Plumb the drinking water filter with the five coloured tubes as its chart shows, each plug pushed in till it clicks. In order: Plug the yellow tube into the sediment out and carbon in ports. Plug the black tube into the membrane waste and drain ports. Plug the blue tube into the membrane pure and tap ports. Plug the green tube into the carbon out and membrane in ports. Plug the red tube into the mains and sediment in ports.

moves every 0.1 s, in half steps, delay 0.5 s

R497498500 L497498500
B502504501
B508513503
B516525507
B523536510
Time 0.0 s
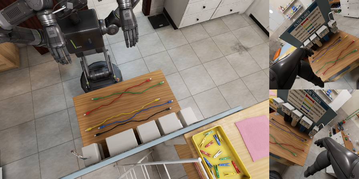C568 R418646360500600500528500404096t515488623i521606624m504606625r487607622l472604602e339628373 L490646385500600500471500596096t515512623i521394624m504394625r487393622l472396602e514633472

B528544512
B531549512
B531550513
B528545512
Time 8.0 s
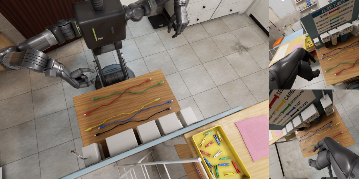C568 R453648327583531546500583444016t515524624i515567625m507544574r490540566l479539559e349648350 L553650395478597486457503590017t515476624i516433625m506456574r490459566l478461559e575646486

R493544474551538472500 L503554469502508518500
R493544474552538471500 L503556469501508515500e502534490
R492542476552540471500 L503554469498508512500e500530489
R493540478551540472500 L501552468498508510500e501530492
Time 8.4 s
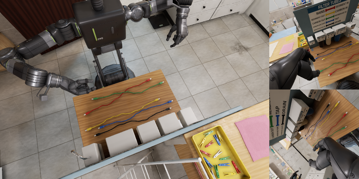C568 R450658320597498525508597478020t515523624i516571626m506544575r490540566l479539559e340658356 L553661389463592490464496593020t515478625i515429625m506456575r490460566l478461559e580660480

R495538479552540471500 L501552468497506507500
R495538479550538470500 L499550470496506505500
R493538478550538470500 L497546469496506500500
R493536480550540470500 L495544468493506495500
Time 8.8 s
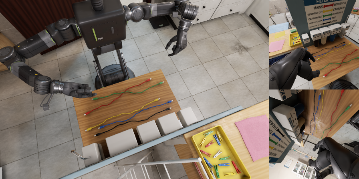C568 R449667312596473491528595511020t515523624i516571626m506544575r490540566l479539559e335665362 L553673383450586493471491595020t515478625i515429625m506456575r490460566l478461559e581670476

R492534482550540470500 L493542467492506493500
R491536484552540471500 L489540468493508491500
R491538484551540472500 L487536467494506487500
R491538484549540472500e508536495 L485534466496506483500
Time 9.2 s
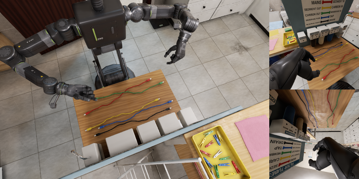C568 R447675306581465452553578533020t515523624i516571626m506544575r490540566l479539559e332668366 L553685376445583495477491597020t515478625i515429625m506456575r490460566l478461559e581677473

R491540484550540470500 L484532464495506479500
R489542483552542471500 L482532463496506477500
R491540484549542472500 L482534463498504476500
R489540483549544474500 L480534462502504473500
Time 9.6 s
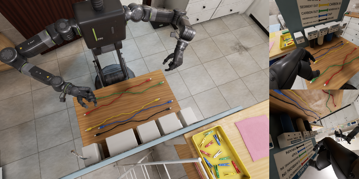C568 R444683301555474420578549538020t515523624i516571626m506544575r490540566l479539559e332672367 L552694369448585494482496598020t515478625i515429625m506456575r490460566l478461559e581684468

R487542484547546473500 L481534461503502469500
R485544484546548475500 L481536461506500468500
R485544484543548476500 L480540462508496469500
R484542481542552475500 L480542462511494466500
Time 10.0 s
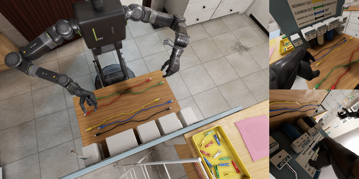C568 R441693297525500403595518524020t515523624i516571626m506544575r490540566l479539559e334679365 L549702362460591493487502599020t515478625i515429625m506456575r490460566l478461559e580690460

R483542483542554475500e546528470 L479542464512490462500
R482540485539554476500e547524471 L480542467512488462500
R481538488536556479500 L479538471513484460500
R481536493535560481500 L477534476513480456500
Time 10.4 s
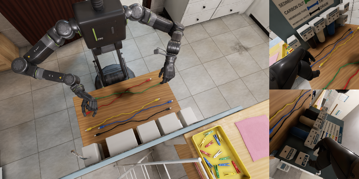C568 R438703293496532405600495494020t515523624i516571626m506544575r490540566l479539559e340686360 L546710354480598496489502599020t515478625i515429625m506456575r490460566l478461559e578696447

R484538496532560482500 L474530477509478454500
R487542499530560484500 L472528479507478453500
R490556498526550488500 L477538481504480461500
R496574494518534492500 L486560482500486472500
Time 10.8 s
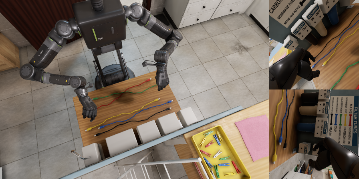C568 R433714290471562427587486454020t515523624i516571626m506544575r490540566l479539559e349692354 L543719346506600505482497598020t515478625i515429625m506456575r490460566l478461559e573700431

R501584492510520495500e522528504 L496578483500492483500
R504584489503510497500 L501582485
R505572487500504500500 L505572487499500497500
R505554491 L505556491e492514505
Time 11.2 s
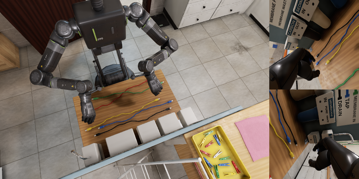C568 R429724290456581461557491419020t515523624i516571626m506544575r490540566l479539559e361699349 L539726341536592516466497594020t515478625i515429625m506456575r490460566l478461559e563702414

R504532495 L504534495e496504500
L500512500500500500500
L499500502
hold
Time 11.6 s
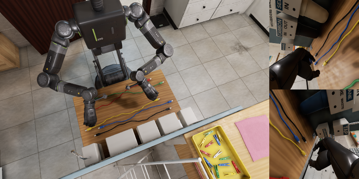C568 R429741289454586477541497409020t515523624i516571626m506544575r490540566l479539559e367705350 L538741337548586519459502591020t515478625i515429625m506456575r490460566l478461559e556708410

hold
hold
hold
R501496503 L501496503
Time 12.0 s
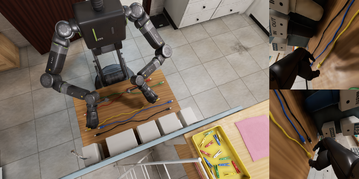C568 R430750287454586477541498409020t515523624i516571626m506544575r490540566l479539559e369708351 L538749336548585519459502591020t515478625i515429625m506456575r490460566l478461559e555710410

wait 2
R499496502
hold
R500500500t500502501i499497500 L502500501t500496500i500502501
R505514493t500504501i499495500 L503514493t500494500i500504501
R508530486t500504500i500494500 L504532484t500494500i500505500
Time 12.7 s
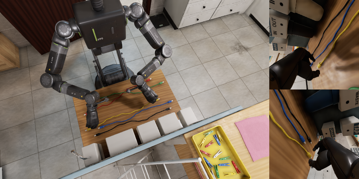C568 R430749287454586477541497409020t515523624i516571626m506544575r490540566l479539559e369708351 L538749336548585519459502591020t515478625i515429625m506456575r490460566l478461559e555710410

R508538486t500506500i500494500 L503540486t500495500i500507500
R505536491t500505500i501494500 L504536491t500495500i500507500
R503526497t500504500i501494500 L501526498t500495500i501506500
R502516501t500505500i501494500 L499516502t500495500i501507500
Rt500505500i500494500 L499506502t500495500i501507500
R499500502t500505500i500494500 Lt500495500i500507500
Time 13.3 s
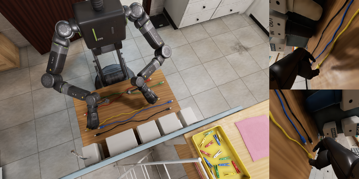C568 R430752285454586477541498409014t515526625i515567626m506544575r490540566l479539559e370709351 L539753334548585520459502591014t515473625i515432626m506457575r490460566l478461559e554711410

Rt500506500i500494500 Lt500494500i501508499
Rt501506500i501493499 Lt500494500i501509498
Rt500506499i501493498 Lt500493500i501508498
R499500502t501508499i501493498 Lt501492499i501505499
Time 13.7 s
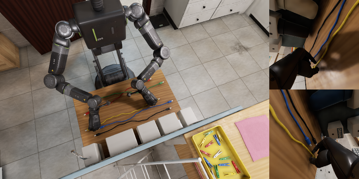C568 R431759284454586477541498409005t515531625i516560626m506544575r490540566l479539559e372711352 L539759333548585520459502591004t515467625i516440626m506457575r490460566l478461559e552713410

Ri501496499 Lt502486495i503516495m500500498r500500499
Rt502514495i503485495m500500498r500500499l500500499 Lt503475489i505527488m500500497r500500497l501499498
Rt503525489i505473488m500500497r500500497l500500497 Lt505466483i507535482m500500497
R499498502t504533484i506466482m500500497 Lt504466484m500500497r500500497l501499497
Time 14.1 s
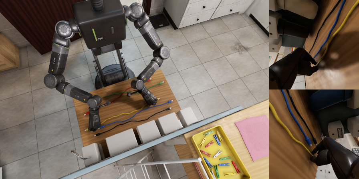C568 R431759284454586477541497409000t514536625i516554626m506544575r490540566l479539559e372711352 L539759332548585519459502591000t514463625i516445627m506457575r490460566l478461559e552713410

R500490504m500500497r500500497l500500497 L499490504m500500497r500500497
R502478507m500500497r500500497l500500498 L497478507m500500497r500500497l500500498
R500462511t503526489i505474488m500500497l501501498 L495462509t504470487i506531485m500500497r500500497l500500498
R499452513t502518494i503482493m500500497r500500497l501501498 L492454510t503478491i505523490m500500497r500500497l500500498
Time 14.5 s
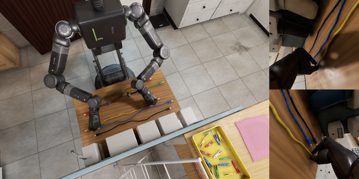C568 R431759284454586477541497409000t514538626i517554626m506544574r490540566l479539559e372711352 L539759333548585519459502591000t515462626i517446626m506457573r490460565l479461559e552713410

R501454513m500500497l500501498 L493456508t502482494i503519493m500500497l500499498
R501464509t502518494m500500497r499501497l500500498e497484490 L495466507m500500497r500499497l500499498
R500482504i503482493m500500497l500500498 L498482506m500500497l500499498
Rm500500497l500501498 L499492502m500499498
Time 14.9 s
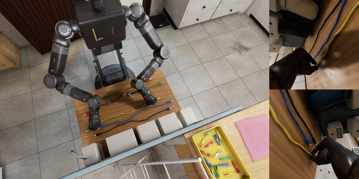C568 R431757284454586477541498409000t515537625i517553626m506544570r491540562l479540555e372711352 L539757333548585519459502591000t514462625i516446626m506456569r490460561l479460555e553712410

R501496503m500501498r500501499 Lm500499498r499499499l500499499
R501496503m500501498r500501499l500501499
Rr500501499 Lr499499499
R501496503498500499500t500522492i500479491r500501499 L499496504496502499500t502478492i503522491r500499499
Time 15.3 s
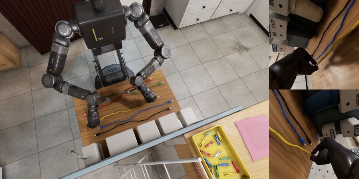C568 R431749287454586477541497409000t514537625i516554626m506544566r490540559l479541553e370708350 L537749334548585519459502591000t515463626i517446626m506456565r490459558l479459553e554710409

R505488508495494496500i501478490r500502499 L499488504491508495500t502477491i503523490
R510478514489488494500t501523491i501477490 L500480506485516490500i504524490
R514470518484484492500 L499472508478524485500t503477491r500499500e532488527
R519464524481480488500 L498466510472530483500e540484536
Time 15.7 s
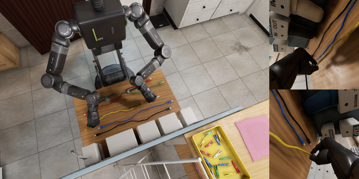C568 R431748287454586477541497409000t517537625i520553626m506545563r490541557l478542551e370708350 L537748334548585519459502591000t515463626i518446626m506455563r490458557l478458551e554710409

R522458527480474484500 L499460508465534485500
R524454528479472481500 L501458509462536488500
R525452529479470477500t502524490i504476489 L503456510462540492500t503475490i505525489
R530454528482468474500t502523491i504477490 L505456508465542497500t504471487i506529486
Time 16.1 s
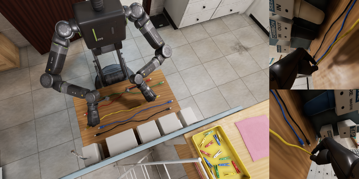C568 R433746288457586472545493411000t514538625i516554626m506545563r490543556l478542551e368707351 L537746334552584511465509593000t514462625i516445626m506455563r490457556l478458551e556710411

R531456525484466475500t502524490i504476489 L506458507468546501500t505467485i507533483
R536456524485464473500t502522491i504477490 L507458505473550503500t505464482i508537480e547450580
R538458523488462474500i504476490 L508460501482552502500t506461479i509540476e543440572
R541462522490460477500t503524490 L509460499489554500500t507458476i510543473
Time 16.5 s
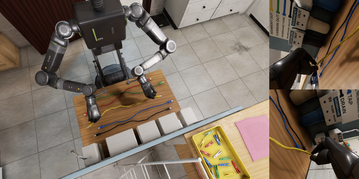C568 R438738292473584453558475422000t515538625i517554626m506545563r490543556l478542551e360706354 L537738335560577478490535593000t514462625i516446626m506455562r490457556l478458551e565707421

R546464520491458477500t503525490i505474489 L510462495497554497500
R555468519491456479500t503527489i505474488 L511464493502556494500
R565468516491452479500t502525490i504476489 L511464489504556495500
R573472515493450480500t503526490 L511466487506556496500
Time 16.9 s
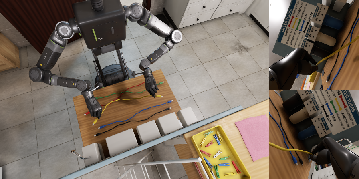C568 R446728297502580439568454442000t515538625i516554626m506545563r490543556l478542551e351703359 L538729334548567443520555581000t514462625i516445626m506455562r490457556l478458551e575699438

R589474514494450481500t503526489i505474488 L513468482509554499500
R604476514498450482500t504530487i506469485 L515472478513550501500
R613476513504452484500t503527489i505473488 L514476473516542502500e501460453
R606478508506458489500t504530487i506470485 L515480472517534500500
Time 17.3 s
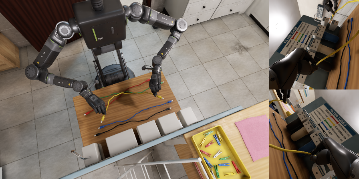C568 R457720301533572440573440468000t515537625i516553626m506545563r490543556l478542551e348701360 L539721333523564427551557565000t514461625i516445626m506455562r490457556l478458551e581687449

R590482500504466495500t504534484i507466482 L514484469515530499500
R570486486501474496500t505538481i508463479 L515484465509526499500t506460477i509542474
R553490473500484494500t505538480e568484472 L516486459502524501500t504467483i507535481m500499499r500500499l500500499
R537494465500490496500t504531486i506470485m500501499e558498483 L516490457497520503500t503474489i505528487
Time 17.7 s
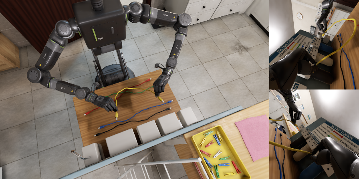C568 R477715305562564454571429497000t515538625i516554626m506545563r490543556l478542551e356697352 L541715329495568427573552544000t514461625i516445626m506455562r490457556l478458551e583676446

R525496462t503525490i505476489r500500499l500500499e547498490 L513494460t503476491i505526489
R514494469t502523491i504477490e533494493 L510496469t503475490i505527488
R504498484e517498496 L504496484498500499500t502477491i504524490m500500501
R498498499m500499501r499500500l500500501e505502498 Lt503477491
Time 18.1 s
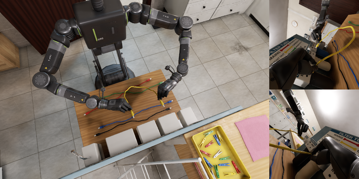C568 R497712305575561474565425512000t515538625i516553626m506545563r490543556l478542551e374687339 L544712323480575437581548532000t514461625i516445626m506455562r490457556l478458551e581672433

Re503502499
R497496501499500497500 Ll501500501
hold
hold
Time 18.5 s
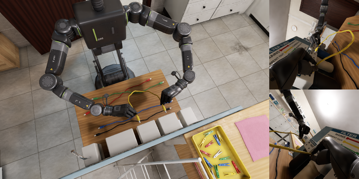C568 R504711297577560478563424516000t515538625i516554626m506546562r490543555l478542550e384686337 L548711314473574438583550524000t514462625i516445626m506454562r490457555l478458550e577674422

hold
hold
R497498503 L495498502
hold
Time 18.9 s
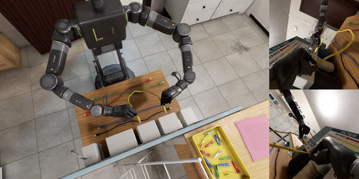C568 R504711297577559477563424516000t515538625i517554626m506545563r489543555l478542551e384686337 L548711314473574438583550523000t515462625i517445626m506454562r490457555l478458550e577674422

R496498500
hold
L497496501
hold
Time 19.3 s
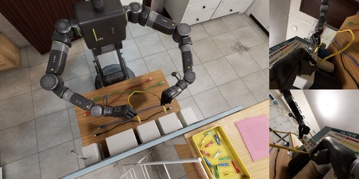C568 R504711297578559477563424516000t515538625i517554626m506545563r489543555l478542551e384687337 L548711313473574438583550523000t515462625i517445626m506454563r490457555l478458551e577674422

R501498498506504502500 L499496497502500501500
R502500494511510504500 L501498492504498501500
R503500493511510504500 L502498488504496501500
R503498493509510504500 L504498489
R503496493 L504498491
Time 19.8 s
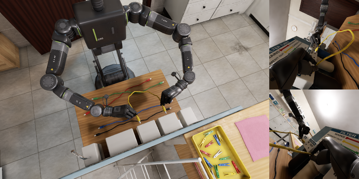C568 R504711297577559477563424516000t515538625i517554626m506545563r489543555l478542551e384687337 L547711313473574438583550524000t515462625i517445626m506454563r490457555l478458551e577674422

R502496494502502501500 L501498492
R500498494 L500498494
R500498494 L500496494
R501498492 L500496494
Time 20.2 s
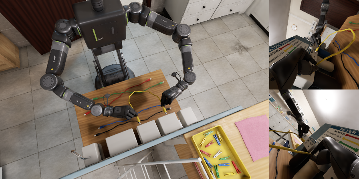C568 R504712296575562477565425508000t515538625i517554626m506545563r489543555l478542551e384686336 L548711312473575439583550526000t515462625i517445626m506454563r490457555l478458551e577674420

R501498492 L501496492
hold
R498498495t502526489i504473488 L501498496t503474489i505528488
Rt503530487i505469485 Lt504469486i506532484
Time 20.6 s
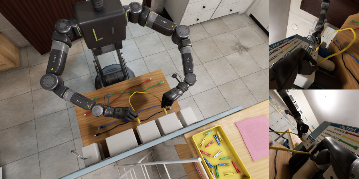C568 R505712294574564477566425504000t515538625i517554626m506545563r489543555l478542551e385685336 L549711310474575439582550526000t515462625i517445626m506454563r490457555l478458551e575674418

Rt504534484i506466482 Lt504466483i507535481
Rt504538481i507463479 Lt505462480i508538478
Rt505540479i508462477 Lt506461479i509540477
Rt506543476i509459474 Lt506458476i509543473
